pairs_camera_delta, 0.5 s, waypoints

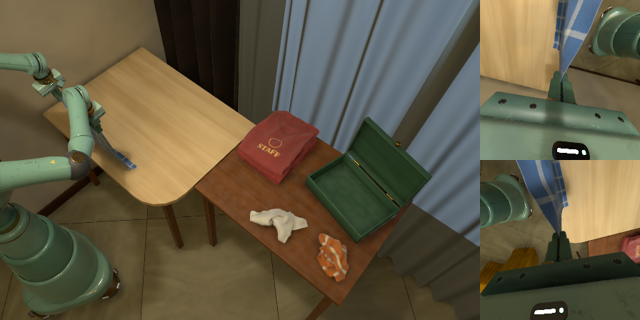R -563 -121 1535, 5 47 88, 65 -69 32, 2. L -756 -262 1622, 5 47 88, -65 68 -32, 2. Base. Camera 1615, 2 -54 -84

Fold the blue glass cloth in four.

R: position x=+1 y=-25 z=-39 rotation rx=-0.1 ry=+0.0 rz=+0.0 grip=-1 | L: position x=+1 y=-25 z=-40 rotation rx=-0.1 ry=+0.0 rz=+0.0 grip=-2 | base forward=+0 left=+0 turn_left=+0.0
